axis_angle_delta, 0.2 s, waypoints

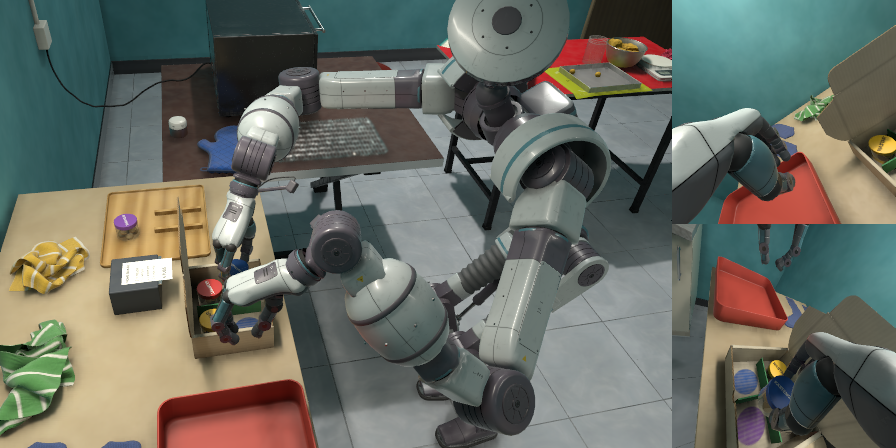R 759 103 136, 3 -2 -100, 62 78 0, 35, tips 21 20 153, 21 95 154, 9 55 79. L 761 392 246, 17 1 -99, -99 0 -17, 22, tips 22 -37 153, 30 -79 154, 6 -80 155. Base. Camera 803 1108 1047, -21 -76 -62, -97 22 5

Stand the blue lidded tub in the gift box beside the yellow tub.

right position: -1.4 4.9 -0.1; rotation: 0.00 0.00 1.00 2.5; gripper: 2.0; thumb: 0.2 1.0 -0.1; index: 0.1 -0.9 -0.1; middle: 0.0 0.1 -0.1
left position: 0.0 0.0 0.0; rotation: -0.88 -0.37 -0.29 0.1; gripper: 2.2; thumb: 0.0 -0.1 0.0; index: 0.0 0.1 0.0; middle: 0.0 0.0 0.0
base: 0.0 0.0 0.0
